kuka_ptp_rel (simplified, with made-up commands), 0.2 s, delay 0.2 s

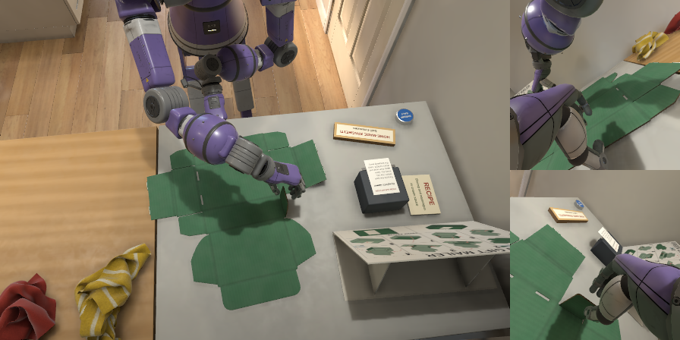R joints 78 -1 -44 63 56 -73 -52, 574 111 97, 17 0 -98, 3 100 1, 25, tips 15 27 124, 21 66 126, 4 67 125, -12 67 122. L joints 21 11 -68 122 -55 -83 62, 328 -50 38, 41 0 -91, -91 -1 -41, 30, tips 16 -16 107, 16 -78 108, 6 -44 75, -10 -40 66. Torso joints 445. Base. Camera 963 -50 1030, -45 9 -89, 21 98 -1

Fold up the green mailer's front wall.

R: PTP_REL {A1 -0.29, A2 0.47, A3 -2.94, A4 -2.74, A5 2.16, A6 3.81, A7 -1.53}
R: GRIP(24.9)
L: GRIP(29.7)
